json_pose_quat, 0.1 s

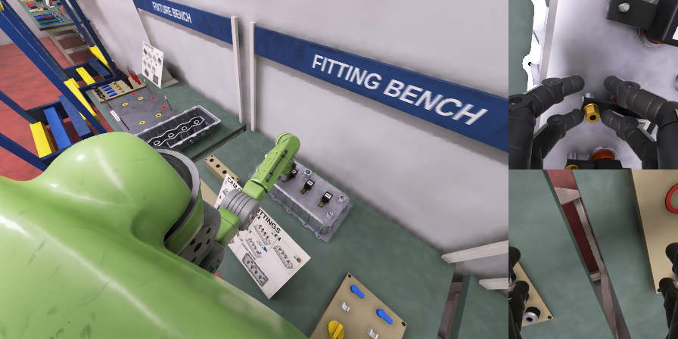R 147 -494 167, 0 0 -100, 42 91 0, 126, tips 18 -74 147, 18 74 147, -18 74 147, -18 -74 147. L 571 228 100, 15 -2 -99, 98 12 14, 16, tips 18 16 147, 18 -16 146, -18 -17 147, -18 16 146. Base. Head 38 53. Camera 91 45 806, 47 37 -80, 61 -79 0
{"right": {"position": [0.147, -0.494, 0.167], "rotation": [0.000, 0.217, 0.976, -0.002], "gripper": 0.126, "thumb": [0.018, -0.074, 0.147], "index": [0.018, 0.074, 0.147], "middle": [-0.018, 0.074, 0.147], "ring": [-0.018, -0.074, 0.147]}, "left": {"position": [0.571, 0.228, 0.100], "rotation": [0.061, 0.663, 0.745, 0.042], "gripper": 0.016, "thumb": [0.018, 0.016, 0.147], "index": [0.018, -0.016, 0.146], "middle": [-0.018, -0.017, 0.147], "ring": [-0.018, 0.016, 0.146]}, "base": [0.000, 0.000, 0.000], "head": [0.662, 0.925]}

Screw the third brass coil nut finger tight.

{"left": {"position": [0.563, 0.225, 0.099], "rotation": [0.068, 0.453, 0.889, 0.026], "thumb": [0.019, 0.016, 0.146], "middle": [-0.018, -0.016, 0.147], "ring": [-0.018, 0.017, 0.146]}, "head": [0.659, 0.924]}
